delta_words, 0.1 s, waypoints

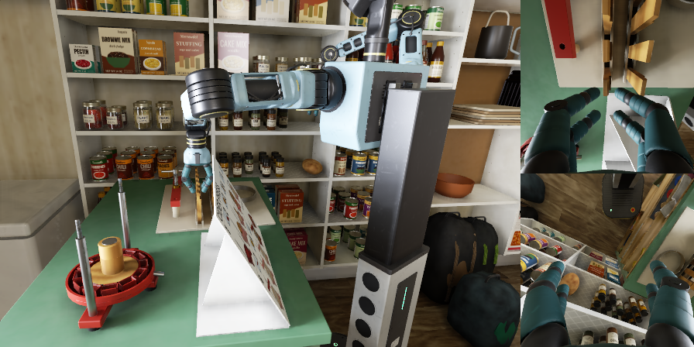R 269 149 1308, 0 100 0, -81 0 -59, 112, tips 19 -66 131, 19 66 131, -19 66 131, -19 -66 131. L -191 361 946, 1 100 0, 98 -1 21, 19, tips 18 17 131, 19 -17 131, -19 -17 131, -19 17 131. Base. Camera 507, 1 31 95, 100 -3 0

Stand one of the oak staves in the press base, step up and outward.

R right 0 tipaway 0 L left 1 down 19 near 1 ccw 1 open 1t500501500i500500499m500500500r500500500 B500500500
